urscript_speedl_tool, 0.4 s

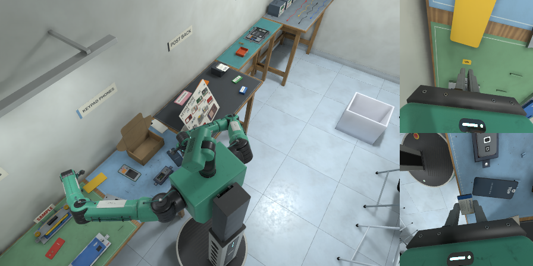R -127 1503 959, 1 100 1, -81 0 59, 34. L -825 1572 714, -8 99 -13, 81 -1 -58, 7. Base. Camera 1622, -2 79 61, 100 2 0

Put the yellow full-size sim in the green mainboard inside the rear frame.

speedl(in_tool([0.000, 0.000, 0.000, 0.00, 0.00, 0.00]), a=5) # right
rq_move(182) # right
speedl(in_tool([-0.002, 0.000, 0.003, 0.00, 0.00, 0.00]), a=5) # left
rq_move(235) # left
set_base([0.000, 0.000, 0.000])
